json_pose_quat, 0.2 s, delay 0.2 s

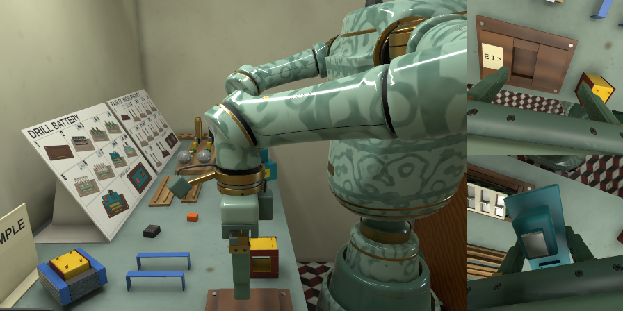R 369 40 921, 0 0 -100, -51 86 0, 58. L 379 400 901, 0 0 -100, 0 -100 0, 110. Base. Camera 366 833 1198, 4 -96 -29, -100 -4 -3
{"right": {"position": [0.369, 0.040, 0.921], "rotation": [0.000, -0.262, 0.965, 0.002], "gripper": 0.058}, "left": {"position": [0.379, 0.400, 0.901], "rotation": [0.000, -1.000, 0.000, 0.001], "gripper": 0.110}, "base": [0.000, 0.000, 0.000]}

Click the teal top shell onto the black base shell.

{"right": {"position": [0.357, 0.023, 0.920], "rotation": [-0.004, -0.403, 0.915, 0.002], "gripper": 0.048}, "left": {"position": [0.378, 0.400, 0.901]}}
